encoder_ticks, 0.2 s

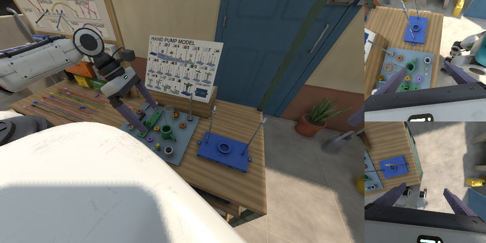R joints 128 22 -107 74 -56 99 -131, 492 -128 380, 0 0 -100, 0 -100 0, 128. L joints 97 115 -84 127 115 -83 -38, 288 389 227, 24 -39 -89, -78 -62 6, 128. Torso joints 362. Base. Head 45 45. Camera 127 57 553, 50 49 -71, 70 -71 0
3501,2300,835,2888,1405,3170,560,128,3152,3360,1092,3491,3352,1105,1615,128,362,0,0,2048,2557,2566

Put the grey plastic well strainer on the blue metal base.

3498,2303,833,2896,1403,3164,563,128,3236,3353,997,3506,3331,1112,1577,128,367,0,0,2048,2556,2566
